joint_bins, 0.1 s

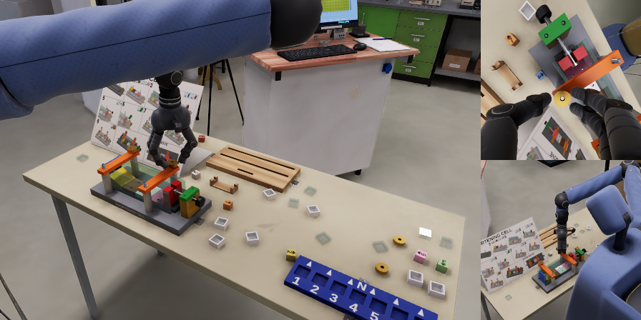R joints 105 48 -115 122 -71 2 23, 626 -246 141, -2 3 -100, -76 65 4, 32, tips 0 -28 177, 15 26 178, -15 27 178. Torso joints 786. Base. Camera -103 -865 727, 75 40 -53, 48 -88 2

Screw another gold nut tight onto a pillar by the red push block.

131 126 125 127 130 130 91 53 128 128 128 128 128 128 128 128 128 128 128 128 128
